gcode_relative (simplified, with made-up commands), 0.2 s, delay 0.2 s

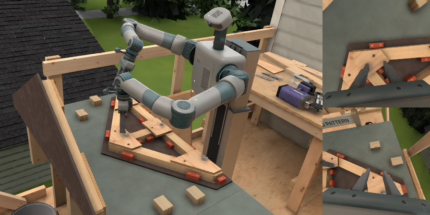R 578 -184 161, 42 4 -91, -11 -99 -10, 48. L 632 103 73, 0 0 -100, -31 -95 0, 54. Base. Camera 1085 1394 977, -40 -77 -49, -91 41 9

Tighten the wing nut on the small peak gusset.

T2 G91 G1 X-14.2 Y13.0 Z-0.3 A0.0 B0.0 C0.0 S53.8
